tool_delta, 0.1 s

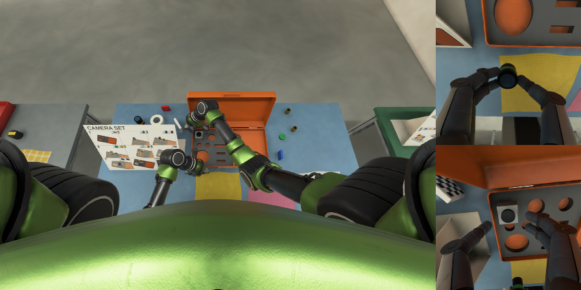R -110 837 409, 2 100 -1, 100 -2 0, 55, tips 0 -37 145, 12 36 147, -12 36 147. L -99 826 174, 0 100 0, 100 0 -7, 26, tips 0 22 145, 12 -21 146, -12 -20 146. Base. Head 0 69. Camera 939, 0 93 36, 100 0 0

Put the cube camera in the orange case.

R500500494500500500501t500500500i500500500m500500500 L500500500500500500485t500488496i500511497m500509497 B500500500 E500499
